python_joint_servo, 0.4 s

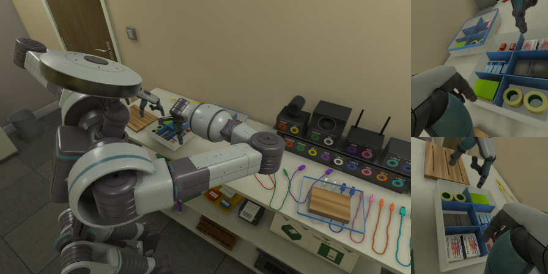R joints 110 5 -96 118 57 -62 45, 413 304 89, -1 -5 -100, 26 96 -5, 57, tips 21 5 153, 21 111 155, 9 55 93. L joints 85 123 -89 126 105 -26 -27, 348 588 73, -6 2 -100, -95 31 7, 72, tips 21 5 153, 21 -121 155, 9 -54 93. Torso joints 430. Base. Camera 119 -690 943, 31 69 -65, 89 -44 -5
right.servo_j([1.923, 0.094, -1.681, 2.058, 0.990, -1.076, 0.779])
right.gripper.move(0.057)
right.move_thumb(0.021, 0.005, 0.153)
right.move_index(0.021, 0.111, 0.155)
right.move_middle(0.009, 0.055, 0.093)
left.servo_j([1.476, 2.140, -1.545, 2.208, 1.834, -0.462, -0.466])
left.gripper.move(0.072)
left.move_thumb(0.021, 0.005, 0.153)
left.move_index(0.021, -0.121, 0.155)
left.move_middle(0.009, -0.054, 0.093)
torso.move(0.430)
base.move(0.000, 0.000, 0.000)

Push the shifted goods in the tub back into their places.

right.servo_j([1.937, 0.090, -1.669, 1.975, 1.003, -1.076, 0.800])
right.move_thumb(0.022, 0.005, 0.153)
right.move_index(0.021, 0.110, 0.155)
left.servo_j([1.459, 2.130, -1.534, 2.203, 1.818, -0.475, -0.444])
left.gripper.move(0.071)
left.move_index(0.022, -0.119, 0.155)
